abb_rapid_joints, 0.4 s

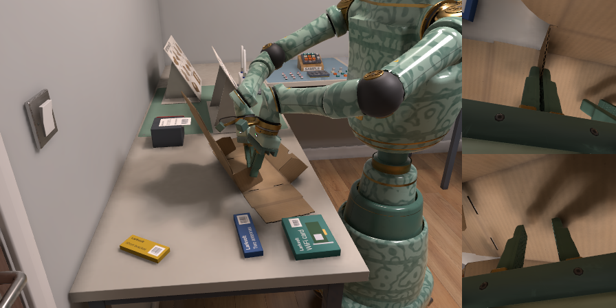R joints 69 16 -87 72 100 -72 69, 493 -1 822, -2 36 -93, 7 -93 -36, 35. L joints 78 28 -96 93 80 -86 101, 525 119 865, 30 3 -95, 7 -100 -1, 2. Torso joints 349. Base. Camera 782 1018 1370, -19 -88 -43, -97 23 -4
T_ROB_R: MoveAbsJ [68.7,15.9,-87.0,72.4,99.6,-71.8,69.4], vmax, fine, tool0;
T_ROB_R: g_MoveTo 35.1;
T_ROB_L: MoveAbsJ [77.9,27.6,-95.5,92.6,80.1,-86.1,101.4], vmax, fine, tool0;
T_ROB_L: g_MoveTo 2.2;
Set_torso [349.3];
Set_base [0.0,0.0,0.0];

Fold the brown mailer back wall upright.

T_ROB_R: MoveAbsJ [67.7,15.4,-86.7,70.5,99.6,-70.9,67.3], vmax, fine, tool0;
T_ROB_R: g_MoveTo 35.8;
T_ROB_L: MoveAbsJ [74.2,29.1,-97.8,98.0,65.3,-83.7,108.3], vmax, fine, tool0;
T_ROB_L: g_MoveTo 0.2;
Set_torso [347.8];
Set_base [0.2,0.0,0.0];
